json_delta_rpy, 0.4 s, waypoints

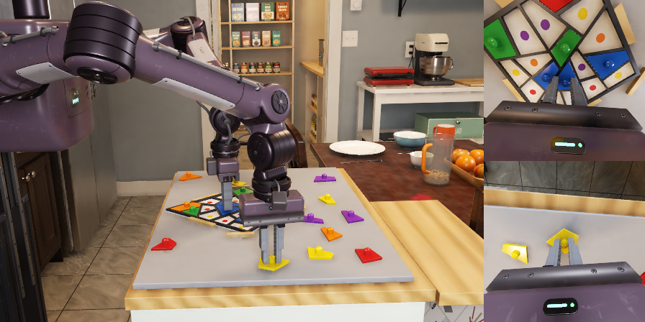R 552 -276 31, 0 0 -100, -99 -16 0, 13. L 465 -13 36, -1 1 -100, 15 -99 -1, 21. Base. Camera 497 -1047 443, 1 96 -28, 100 -1 -2

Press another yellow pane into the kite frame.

{"right": {"position": {"x": -20.7, "y": 35.2, "z": 44.8}, "rotation": {"roll": 0.2, "pitch": 0.0, "yaw": 9.8}, "grip": 0.00}, "left": {"position": {"x": 35.2, "y": 10.6, "z": 45.7}, "rotation": {"roll": 0.2, "pitch": -3.0, "yaw": -5.9}, "grip": 0.25}, "base": {"forward": -0.1, "left": -0.1, "turn_left": 0.0}}
